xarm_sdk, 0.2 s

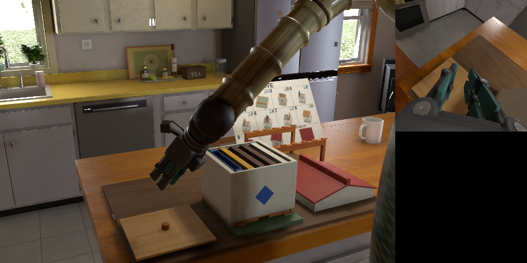R 637 283 173, 57 31 -76, 48 -88 0, 26. Base. Camera -205 550 567, 88 -37 -30, -39 -92 -1
arm.set_servo_cartesian([636.9, 283.5, 173.0, 179.8, -40.8, 28.9])
arm.set_gripper_position(194)
base.move(0.0, 0.0, 0.0)

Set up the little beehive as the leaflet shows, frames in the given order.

arm.set_servo_cartesian([636.6, 292.1, 136.7, 180.2, -41.0, 29.3])
base.move(0.1, 0.0, 0.0)
